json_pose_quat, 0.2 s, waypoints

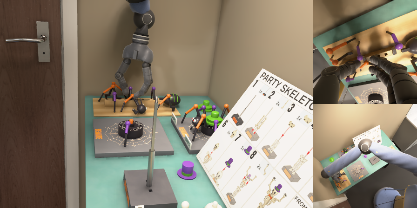R 878 -85 863, -19 -3 -98, 43 -90 -6, 22, tips 0 -23 177, 15 22 178, -15 22 178. Base. Camera 20 -826 1276, 75 55 -37, 61 -79 8
{"arm": {"position": [0.878, -0.085, 0.863], "rotation": [0.009, -0.970, -0.224, 0.096], "gripper": 0.022, "thumb": [0.000, -0.023, 0.177], "index": [0.015, 0.022, 0.178], "middle": [-0.015, 0.022, 0.178]}, "base": [0.000, 0.000, 0.000]}

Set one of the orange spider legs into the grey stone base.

{"arm": {"position": [0.877, -0.084, 0.858], "rotation": [0.009, -0.970, -0.224, 0.095], "gripper": 0.023, "index": [0.015, 0.023, 0.178], "middle": [-0.015, 0.023, 0.178]}}
